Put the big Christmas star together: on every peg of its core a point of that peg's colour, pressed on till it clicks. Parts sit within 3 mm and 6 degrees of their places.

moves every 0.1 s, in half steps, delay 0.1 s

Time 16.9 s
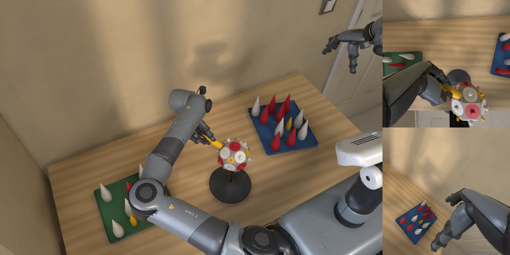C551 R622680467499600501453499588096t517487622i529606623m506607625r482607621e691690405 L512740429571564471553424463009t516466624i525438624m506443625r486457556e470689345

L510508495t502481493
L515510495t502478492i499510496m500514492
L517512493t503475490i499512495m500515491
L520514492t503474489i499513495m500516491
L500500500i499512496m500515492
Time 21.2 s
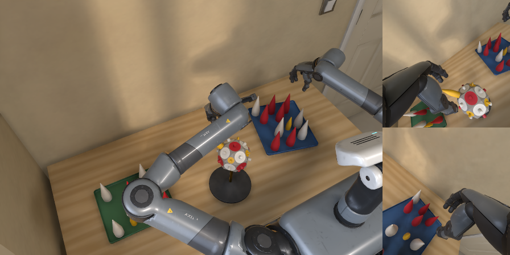C551 R613755515500600499453501588051t517513624i527581624m506580624r487540567e671720420 L527718425511599490531487406078t517500624i528404625m506406625r487460567e469679339

R491568543 L544556484516520514500
R493546531 L520550492510512508500
R496524516 L508528496
R501506504
hold
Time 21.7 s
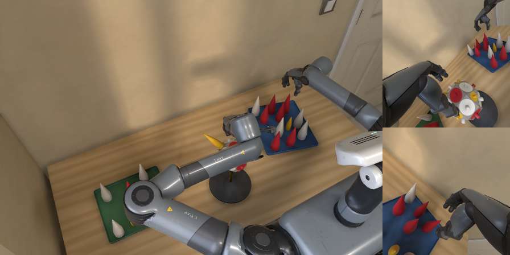C551 R611769524500600499453501588052t517512624i527581625m506581624r487540567e663723422 L535730423500600500518500402080t517502624i528405625m506405625r487460567e468684340

L500500500
hold
hold
hold
hold
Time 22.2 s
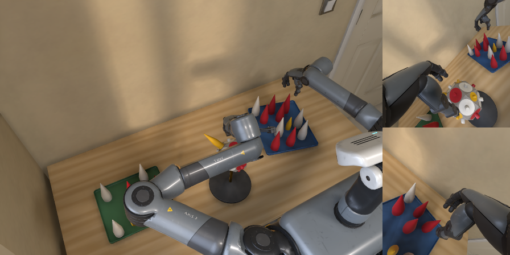C551 R611769524500600500453500589052t517512624i527581625m506581624r487540567e663724422 L535730423500600500518500402080t517502624i528405625m506405625r487460567e468684340

R500498500
hold
hold
R498500499
Lt500502500i500497499
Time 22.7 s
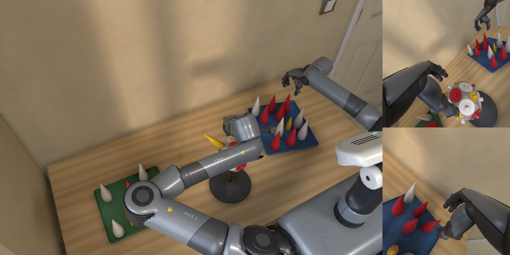C551 R611769524500600500454500589052t517512624i527581625m506581624r487540567e663723422 L535730423500600500518500402080t517502624i528405625m506405625r487460567e468684340

Lt500511498i501487496m500493498r500500507
Lt500523492i503477490m500480493r500487531
Lt500530486i503475488m500470487r496448547
Lt500524486i503478486m500473486r493420532
Li502486490r493423505
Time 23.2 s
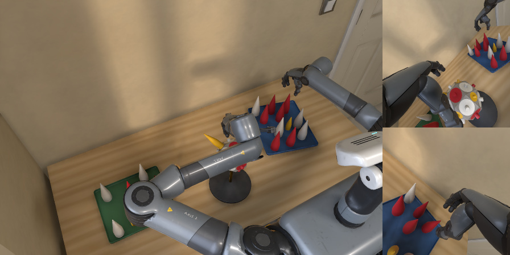C551 R611769524500600500454500589052t517512624i527581625m506581624r487540567e663723422 L535730423500600500518500402096t517529614i531377612m506376613r484415616e468684340

Lm500492494r496456489
Lt500503496r498483491
Lm500499499
hold
R500500500t500502500i500499500m500499500 Lt501499500i500501501m500501501r500501501
R501524504t500506500i500495500m500495500 L502520501t501495503i499505504m500505504r501505504
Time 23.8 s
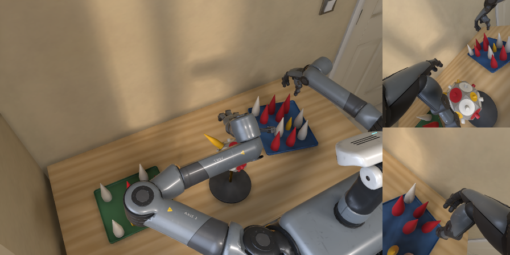C551 R611769524500600500454500589052t517512624i527581625m506581624r487540567e663723422 L535730423500600500518500402096t516537606i532370606m506369607r480370604e468684340

R501556509 L506550502t500495504i499505505e503520510
R501582509i500495500m500495500 L505572504t500496505i499505504m500505504r500504504e501530509
R500596506502500501500t500504500i500495500m500495500 L501580503t500496505i499505504m500505504r500504504e499540504
R499584502t500504500i500495500m500495500e478524496 L500572500t500495505i499506504m500504504r500504504e501538504
R501560498t500504500i500495500m500495500 L500552500t500495504i499505504m500505504r501505504
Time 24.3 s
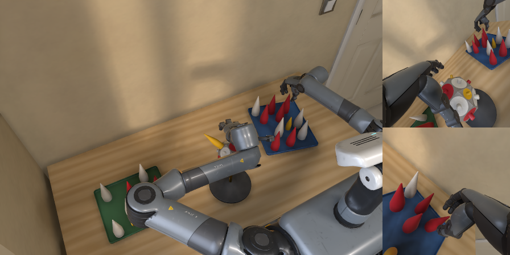C551 R611788525500600500454500589038t517519624i526574625m506574624r487540567e657730422 L535746423500600499518499402096t517530613i531378613m506376613r480376610e468693342

R501530498t500505500i500495500m500495500 L501528498t500496502i500504503m500505504r501506504
Rt500505500i500495500m500495500 Lt499500500i500504503m500505504r501506504
R501500503t500505500i500495500m500495500 Lt500503497i499505503m500505503r501505504
R501502503t500505500i500495500m500495500 Lt500503498i499505503m500506503r501505503
Rt500505500i500495500m500495500 Li500504503m500506503r501506503
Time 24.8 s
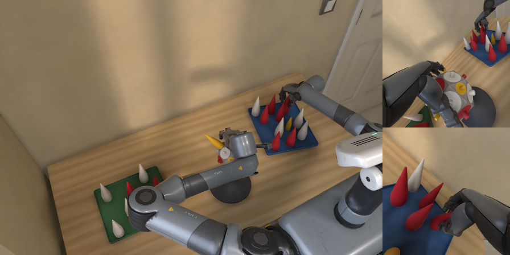C551 R611794525500600501454500589024t517526624i525566625m506566625r487540567e655731422 L535751423500600500518500402096t516530613i530385618m506384619r481384616e469695342

Rt499500500i500495500m500501500 L500500500i500503502m500505503r501506503
Ri500497500m500501500 Li500504503m500504503
Rt500511497i500497499m500495498r500500499 Li499505503m500504502r500504502
Rt502522494i499493498m500490497r500500497 Li499506503m500505502r500504502
Rt503520495 Li499507503m500505501r500504501
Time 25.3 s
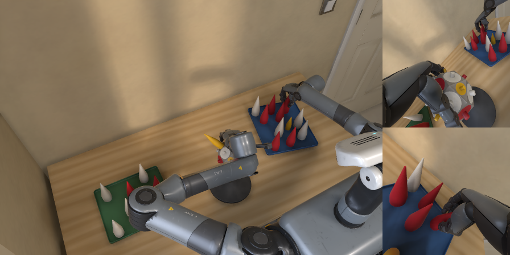C551 R611794525500600501454500589021t516527624i525563625m506565625r487540566e655731422 L535751423500600500518500402096t516531613i529390622m506391623r482392620e469695342

Rt503521494i499491497m500490496r500500497 Li500502501m500504501r500504501
R498500499t503523492i499489496m500488495r500500497 Lt500498502i500503501m500499500r500504500
Rt502520493i499490496m500489495r500500497 Lt500488507i499508503m500502501
R500482500i499491497m500489496r500500497 Lt500479510i499515504m500506501
R500456500r500500497 Lt500478509i499519505m500510501
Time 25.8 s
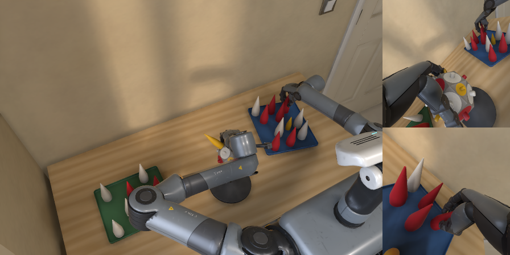C551 R611793525500600500454500589019t517528623i525562624m506565625r487540561e656731422 L535751423500600500518500402096t516525617i529392623m506393624r482398621e469695342

R503426499494500504500 L498502499i499519505m500510501
R507406492488502510500r500501497 Lt502473507i498526504m500518500r500505500
R512396483476508519500t503522493i499490496m500488495 Lt502473506i498527504r501508500
R518400474463512527500t503525492i499488496m500486495 Lt501475505m500518500
R518406462456512533500t503528490i499487495m500485494r500501499 Li498527504m500519501r500505501
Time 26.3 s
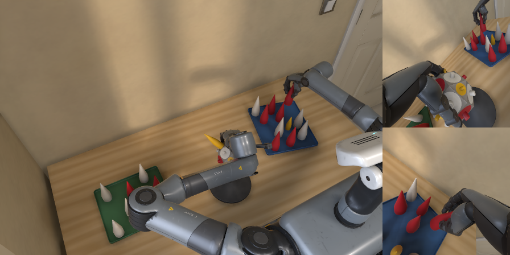C551 R613774523492599491456504590019t517529623i525563624m506565625r487541558e661724423 L535751423500600500517500402096t516519619i529394623m506395624r483400621e468695342

R515420448454512534500 Li498526504r500506501
R511438429451512535500m500485493r500501499
R507458415450512533500
R506474407450512533500e553504464 L499502502t500479504i498526504
R503486403450510533500
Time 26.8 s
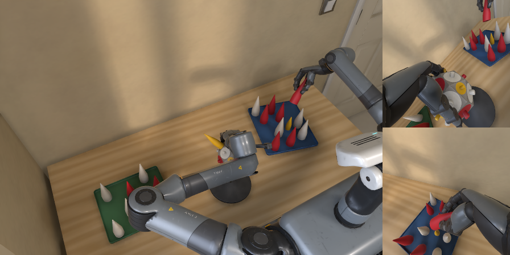C551 R615753503457577453461532587018t517529623i525562624m506565625r486542556e673720418 L535751423500600499517499401096t517518620i529393623m506393624r483399620e468694342

R500494400449510530500 L499502504502492501500t499480503i498527504
R498500399447512530500 L499502504502484501500
R497508397447512530500 L499502504502474501500t500481503i498527504m500521500
R493516395449512528500 L496502505502466501500
R487522393449514529500 L494502504501458503500t507483504m500522501r500509502
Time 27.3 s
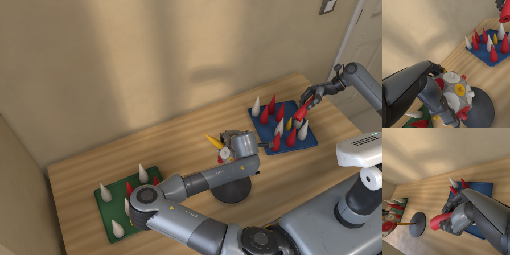C551 R614751474435534432457557570018t517529623i525562624m506565625r486543556e686726402 L536751423501600500526499404096t510517619i529394623m506393624r482397620e470696344

R481526393449516529500 L493502502501452503500
R477532394450516527500 L493502502499450502500t512483504m499522501r500510502e524508540
R471536396452518527500 L494502500499450502500
R464538398452520527500 L496502501499450502500t514482504m499523501r500510502
R459540400453522525500e509530410 L500502500499456502500t510482504i497527504m499523501r500509502
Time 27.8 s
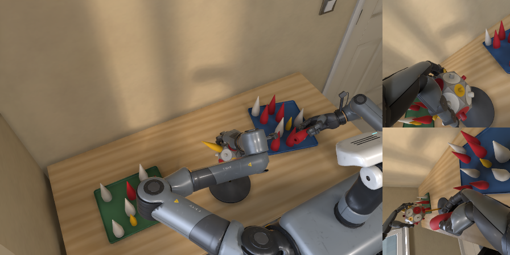C551 R607758446422486440450572548018t517529623i525562624m506565625r486543556e693736377 L535751423501600500557499418096t511517620i529394623m506393624r482398620e474698352

R455538407451522525500 L499502502501462503500t510482504m499523501r499509502
R450536410451522525500 L499502502501468503500m499522501r499508502
R445532412451522523500t504527490 L499502502500484500500m499522501r499508502
R441530417451522523500t503520494i499491497m500488495 L499502502500500500500m499522501r499507502e501492503
R435530421450522520500 L499502502501504503500i497527504m499522501r499506501
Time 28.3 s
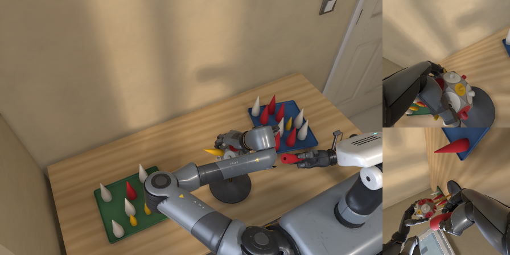C551 R593767422420446473440576524019t517529623i525562624m506565625r486543556e691744353 L535751423501600500571499430096t517518620i529394623m506394624r483399621e476699355

R428530427450522520500 Lm499521501r499505501
R421532437450520520500t503524492i499489497m500487494 L503504503502498501500t500482503i497528504m499521501r499504501
R413532447450520520500t503521493i499491497m500488495 Lt498482503m499521501r499504501
R407532469453518517500t503524492i499489496m500487494 Lm499521501r499503501
R405532491459516515500t503526491i499488496m500485494e436542490 L503504503501500503500t497482503i498529504m499521501r499503501
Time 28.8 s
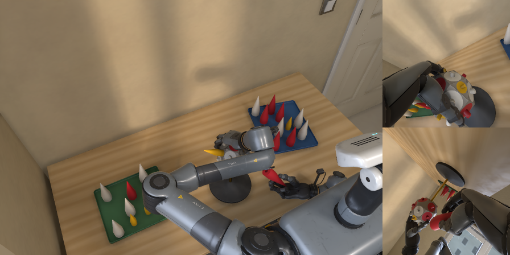C551 R572775406433428520427569503019t517528624i525562624m506565625r486542556e678753338 L535751423501600500570499429096t521518620i529394623m506394624r483401622e476698355

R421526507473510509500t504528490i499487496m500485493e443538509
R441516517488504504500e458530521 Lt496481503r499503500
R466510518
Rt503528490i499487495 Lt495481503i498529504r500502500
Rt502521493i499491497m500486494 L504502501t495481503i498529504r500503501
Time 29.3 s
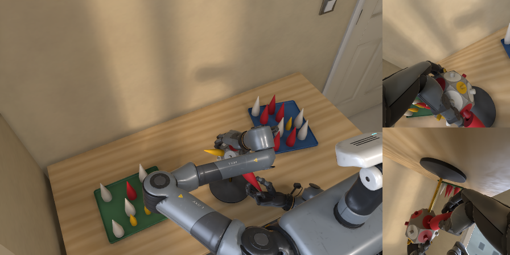C551 R556780409440429536423563497016t519530623i525561624m506565625r486542556e667760340 L535751424500600499570499429096t520518620i529394623m506394624r483400622e476698355

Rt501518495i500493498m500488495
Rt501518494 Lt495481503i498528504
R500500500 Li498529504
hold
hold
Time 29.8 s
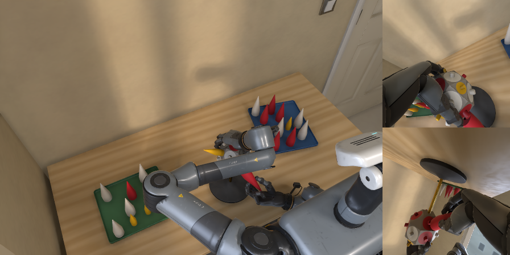C551 R556780409439429536423564496017t518530624i525561624m506565625r486542556e668760340 L535751424500600500570499429096t518518620i529394623m506394624r483400622e477698355

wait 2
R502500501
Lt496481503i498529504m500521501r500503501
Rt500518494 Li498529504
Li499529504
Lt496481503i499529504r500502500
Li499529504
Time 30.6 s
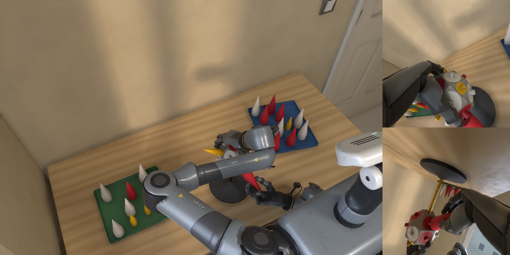C551 R556780409439429536423564496017t518530623i525561624m506565625r486542556e668760340 L535751424500600500570499429096t517518620i529394623m506394624r483400622e477698355

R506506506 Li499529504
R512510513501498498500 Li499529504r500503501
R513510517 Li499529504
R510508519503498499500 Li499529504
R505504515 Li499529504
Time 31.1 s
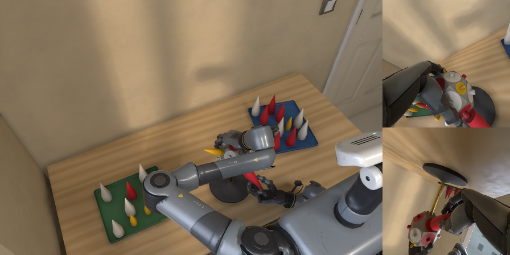C551 R558782412438429535424564496017t518530623i525561624m506565625r486542556e668760342 L535751424500600500570499429096t517518620i529394623m506394624r483399622e477698355

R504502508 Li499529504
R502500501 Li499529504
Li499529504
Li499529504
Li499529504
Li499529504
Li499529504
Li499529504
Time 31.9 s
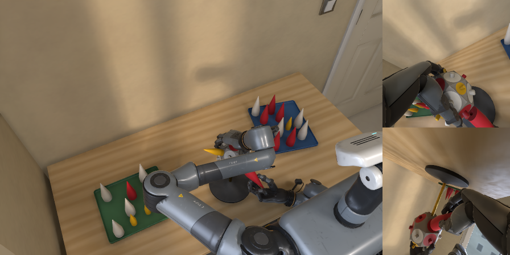C551 R559783413438429534424565496017t518530623i525561624m506565625r486542556e669760343 L535751424500600500570499429096t517518620i529394623m506394624r483399622e477698355

Rt499518494i500494497m500487494 Li499529504
Li499529504
R498500499 Li499529504
Li499529504
Li499529504
Li499529504
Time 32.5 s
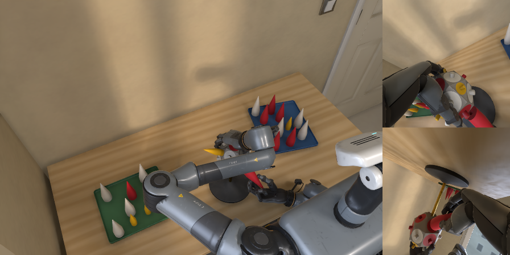C551 R559783413438429534424565496017t516529623i525560623m506565625r486542556e668760343 L535751424500600500570499429096t517518620i529394623m506394624r483399622e477698355

Rt502518494i500495499 Li499529504
R500500500500498500500 Li499529504
R498500499501498503500 Li499529504
R496498499503498503500 Li499529504
R495496502 Li499529504
R494494504 Li499529504
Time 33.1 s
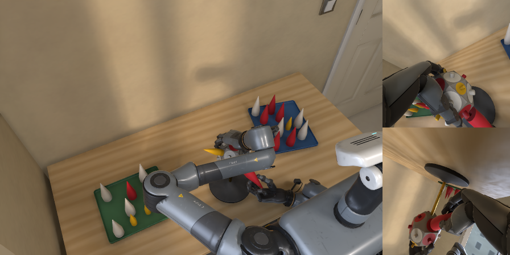C551 R558782413439428532423564496017t516530623i525560624m506565625r486542556e667761344 L535751424500600500570499429096t517518620i529394623m506394624r483399622e477698355

R494492504 Li499529504
R494492504 Li499529504
R492492504 Li499529504
R492492504 Li499529504
R494492504 Li499529504
